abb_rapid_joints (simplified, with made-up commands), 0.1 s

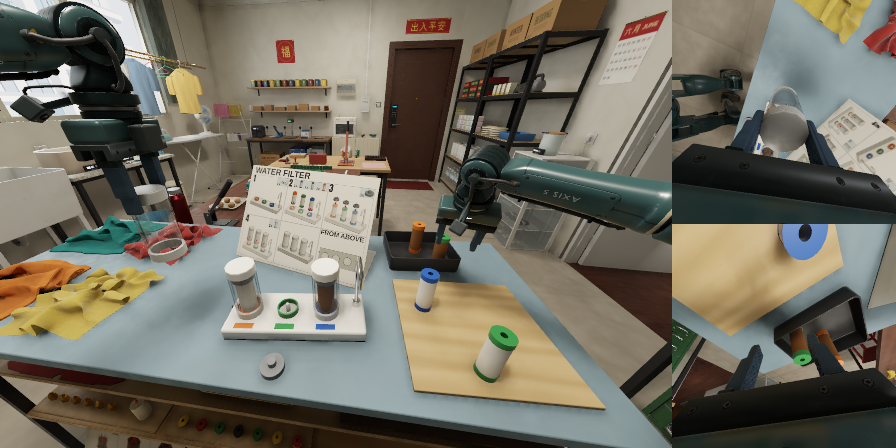R joints 109 54 -100 92 -98 86 -113, 552 -339 144, 31 -18 -93, 50 87 0, 63. L joints 140 35 -125 73 -53 100 116, 494 269 298, 0 0 -100, 100 -4 0, 55. Torso joints 296. Base. Head -5 28. Camera 120 -8 433, 88 -8 -46, -9 -100 0
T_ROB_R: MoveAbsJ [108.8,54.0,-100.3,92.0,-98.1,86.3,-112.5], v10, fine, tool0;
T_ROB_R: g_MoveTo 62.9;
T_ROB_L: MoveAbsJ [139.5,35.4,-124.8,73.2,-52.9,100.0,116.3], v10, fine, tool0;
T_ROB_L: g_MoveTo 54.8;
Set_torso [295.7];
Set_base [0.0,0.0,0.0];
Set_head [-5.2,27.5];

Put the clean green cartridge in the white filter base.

T_ROB_R: MoveAbsJ [111.9,57.1,-101.2,103.2,-97.1,92.1,-96.5], v500, fine, tool0;
T_ROB_L: MoveAbsJ [139.6,35.4,-124.8,73.0,-52.9,100.2,116.2], v20, fine, tool0;
T_ROB_L: g_MoveTo 44.8;
Set_torso [294.2];
